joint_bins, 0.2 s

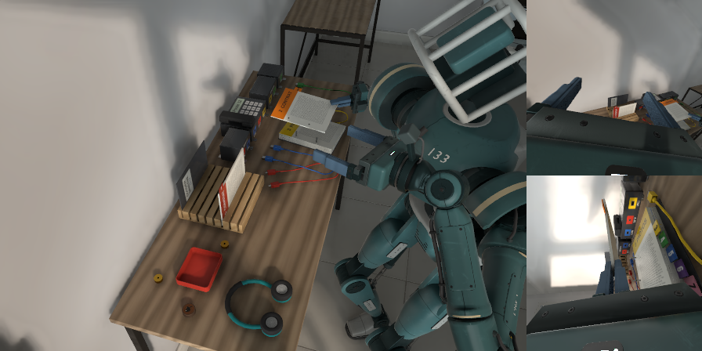R joints -23 8 104 81 -73 98 -9, 56 -601 114, 99 -9 -7, -9 -20 -98, 5. L joints 75 50 -27 138 -104 58 26, 366 66 557, 57 -82 -7, -82 -55 -17, 110. Torso joints 411. Base. Camera 664 637 1112, -18 -68 -71, -96 28 -2

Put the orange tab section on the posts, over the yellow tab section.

126 113 131 129 128 127 126 0 128 128 128 128 128 128 128 255 128 128 128 128
